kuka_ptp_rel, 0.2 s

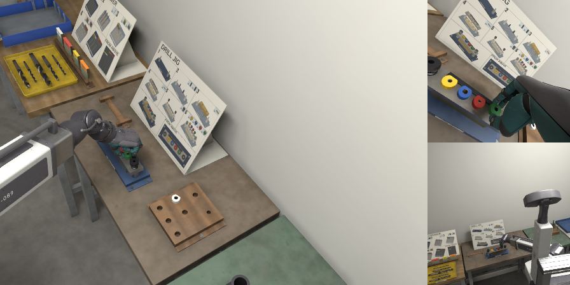R joints -39 78 54 -28 -49 47, 567 353 94, 1 -1 -100, 100 8 1, 19, tips 15 29 122, 23 62 123, 6 64 123, -8 29 64, -17 31 57. Torso joints 704. Base. Camera 361 -523 1093, 36 59 -72, 89 -44 9

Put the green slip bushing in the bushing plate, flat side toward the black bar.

PTP_REL {A1 0.09, A2 -0.38, A3 1.2, A4 -0.11, A5 0.37, A6 0.13}
GRIP(4.4)
